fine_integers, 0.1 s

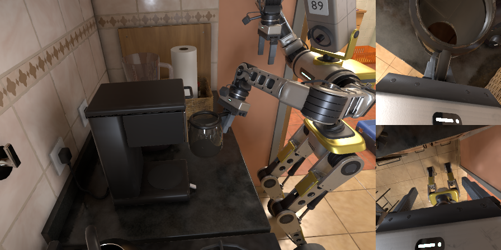R 281 -23 304, 0 0 -100, 0 -100 0, 110. L 478 169 114, 41 19 -89, 43 -90 0, 16. Camera 631 908 610, -3 -84 -54, -100 7 -4
28050,-2341,30431,-31391,-6,-4,11000,47818,16882,11394,-28874,-6514,-6891,1585

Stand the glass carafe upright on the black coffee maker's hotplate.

28016,-2342,30430,-31399,-5,-13,11000,47592,21439,11489,-29486,-4512,-7166,0
